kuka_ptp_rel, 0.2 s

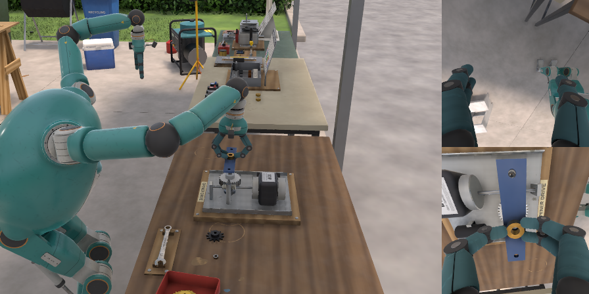R joints 122 70 -71 78 104 -106 -124, 574 -266 150, -7 2 -100, -95 29 7, 18, tips 0 -19 129, 12 15 131, -12 16 130. L joints 72 134 -33 99 -53 99 -85, 349 498 237, 0 0 -100, 0 -100 0, 126, tips 0 75 145, 12 -74 147, -12 -74 147. Torso joints 352. Base. Camera 240 -1543 829, 21 88 -44, 97 -23 0

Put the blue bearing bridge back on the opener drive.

R: PTP_REL {A1 -0.56, A2 0.08, A3 0.07, A4 0.35, A5 -0.08, A6 0.49, A7 -0.34}
R: GRIP(3.1)
